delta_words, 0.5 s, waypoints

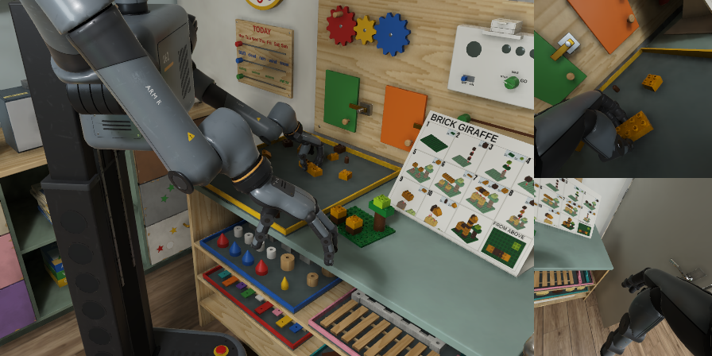R 36 478 672, 0 100 0, 99 0 -12, 96, tips 17 -13 122, 29 106 123, 6 107 125, -18 107 121. L 139 738 1492, 1 100 0, -86 1 -51, 25, tips 16 -25 123, 25 -66 125, 6 -67 124, -13 -40 63. Base. Camera 1464, -1 47 89, 100 1 0

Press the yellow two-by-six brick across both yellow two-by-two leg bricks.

R right 0t500500500 L up 9 close 15t506460483i498523492m500519492r500500495 B500500500
